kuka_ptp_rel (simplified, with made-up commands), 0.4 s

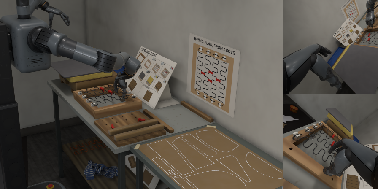R joints 50 62 -65 101 104 -51 -55, 523 -143 93, 0 1 -100, 1 100 1, 33, tips 17 12 123, 27 80 125, 6 44 75, -13 40 67. L joints -5 54 48 117 88 -95 -22, 431 489 373, 16 -7 -98, -86 49 -18, 96, tips 17 13 122, 29 -106 123, 6 -107 125, -18 -107 121. Torso joints 741. Base. Camera -581 -1996 960, 52 77 -38, 83 -56 1

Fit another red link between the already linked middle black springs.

R: PTP_REL {A1 -2.31, A2 5.14, A3 3.85, A4 -8.58, A5 10.98, A6 -12.50, A7 -23.75}
R: GRIP(33.6)
L: PTP_REL {A1 0.01, A2 0.00, A3 -0.06, A4 -0.01, A5 -0.03, A6 0.03, A7 0.00}
